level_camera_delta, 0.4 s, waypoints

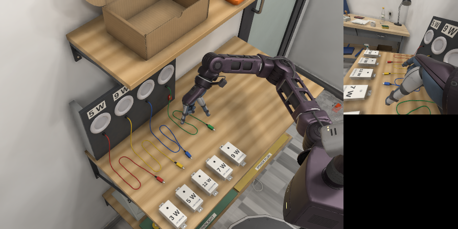R 89 968 698, 17 88 -44, -93 0 -36, 61, tips 13 -11 103, 13 89 104, 5 36 63, -9 33 56, -18 33 50. Base. Camera 1132, 1 81 59, 100 -1 0

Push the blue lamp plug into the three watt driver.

R500500500500500500499t500500500i501500500m500500500r500500500l500500500 B485440617
